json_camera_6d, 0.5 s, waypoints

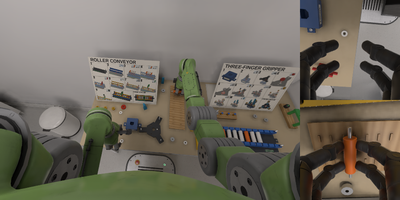R 198 -62 914, -1 47 88, -11 88 -47, 14, tips 18 -15 146, 18 15 146, -18 15 146, -18 -15 146. L -165 190 637, 0 47 88, -2 88 -47, 33, tips 18 25 146, 18 -25 147, -18 -25 147, -18 25 147. Base. Camera 813, 0 -47 -88
{"right": {"position": [0.198, -0.062, 0.914], "rotation": [0.994, 0.097, -0.044, -0.106, 0.878, -0.466], "gripper": 0.014, "thumb": [0.018, -0.015, 0.146], "index": [0.018, 0.015, 0.146], "middle": [-0.018, 0.015, 0.146], "ring": [-0.018, -0.015, 0.146]}, "left": {"position": [-0.165, 0.190, 0.637], "rotation": [1.000, 0.017, -0.009, -0.019, 0.881, -0.473], "gripper": 0.033, "thumb": [0.018, 0.025, 0.146], "index": [0.018, -0.025, 0.147], "middle": [-0.018, -0.025, 0.147], "ring": [-0.018, 0.025, 0.147]}, "base": [0.000, 0.000, 0.000]}

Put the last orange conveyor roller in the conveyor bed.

{"right": {"position": [0.246, -0.064, 0.846], "rotation": [0.933, 0.341, -0.115, -0.354, 0.818, -0.453], "gripper": 0.001, "thumb": [0.018, 0.001, 0.139], "index": [0.018, -0.007, 0.136], "middle": [-0.018, -0.007, 0.136], "ring": [-0.018, 0.007, 0.136]}, "left": {"position": [-0.165, 0.190, 0.637], "rotation": [1.000, 0.017, -0.010, -0.020, 0.881, -0.473], "gripper": 0.033, "thumb": [0.018, 0.024, 0.146], "index": [0.018, -0.025, 0.146], "middle": [-0.018, -0.025, 0.146], "ring": [-0.018, 0.025, 0.146]}, "base": [0.000, 0.000, 0.000]}
